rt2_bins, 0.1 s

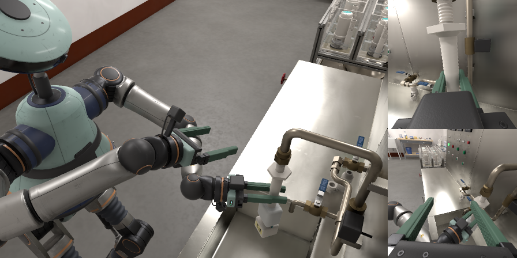R 537 49 609, 35 87 -36, 93 -38 0, 80. L 697 107 444, 93 38 0, 38 -93 1, 25. Camera 766 -509 1150, -36 68 -65, 88 47 1

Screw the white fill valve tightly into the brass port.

0 128 128 128 128 128 128 0 127 129 128 129 128 147 207
